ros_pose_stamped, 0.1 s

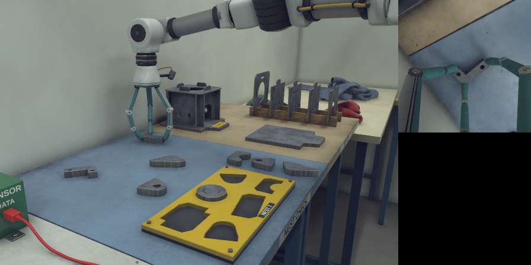R 742 -302 882, 0 0 -100, -50 87 0, 58, tips 0 -23 200, 47 29 200, -24 14 201. Base. Camera 153 537 1185, 43 -86 -28, -89 -45 0
pose: {position: {x: 0.7420, y: -0.3017, z: 0.8820}, orientation: {x: 0.258, y: -0.966, z: -0.002, w: 0.002}}
gripper: {position: 0.0578}
thumb: {thumb_x: 0.0000, thumb_y: -0.0228, thumb_z: 0.1996}
index: {index_x: 0.0471, index_y: 0.0287, index_z: 0.1995}
middle: {middle_x: -0.0240, middle_y: 0.0142, middle_z: 0.2012}
base: {forward: 0.0000, left: 0.0000, turn_left: 0.000}

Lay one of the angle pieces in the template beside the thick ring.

pose: {position: {x: 0.7385, y: -0.2992, z: 0.9037}, orientation: {x: 0.267, y: -0.964, z: -0.002, w: 0.002}}
gripper: {position: 0.0433}
thumb: {thumb_x: 0.0000, thumb_y: -0.0118, thumb_z: 0.1966}
index: {index_x: 0.0379, index_y: 0.0229, index_z: 0.1990}
middle: {middle_x: -0.0110, middle_y: 0.0020, middle_z: 0.1970}
base: {forward: 0.0001, left: 0.0002, turn_left: 0.000}
